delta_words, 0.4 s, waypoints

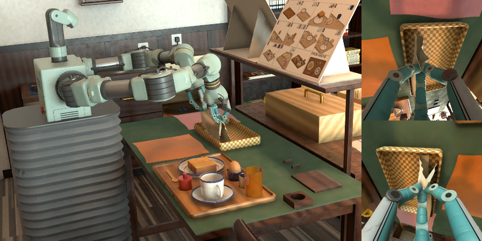R 121 584 1852, 18 96 23, -97 13 20, 0, tips 0 -7 148, 6 6 148, -4 3 147. L 59 583 2031, 29 95 -8, 64 -13 76, 0, tips 0 8 148, 5 -6 148, -5 -6 148. Base. Camera 702, -2 30 95, 100 6 0

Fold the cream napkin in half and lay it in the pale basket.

R left 15 up 4 near 5 tipleft 2 open 9t500515491i481487487m517490488 L left 15 up 4 near 4 tipnear 1 tipleft 2 open 10t500484491i481514486m517513488 B500500500
